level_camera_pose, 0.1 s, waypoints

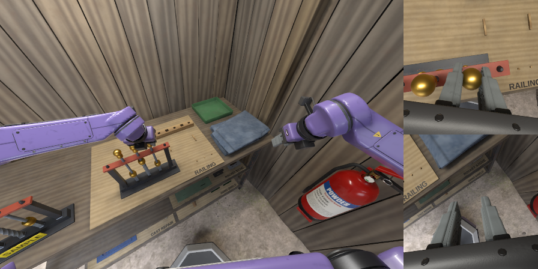R 285 367 318, -4 90 42, 100 0 8, 32. L -218 425 361, -8 90 44, 98 -1 19, 26. Base. Head -5 46. Camera 683, 0 72 70, 100 0 0
R571592329496590542600500508032 L445606340492590544598499519026 B500500500 E500500

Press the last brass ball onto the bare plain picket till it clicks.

R571592329496590543600500507032 L445607340492590544598500517040 E496500
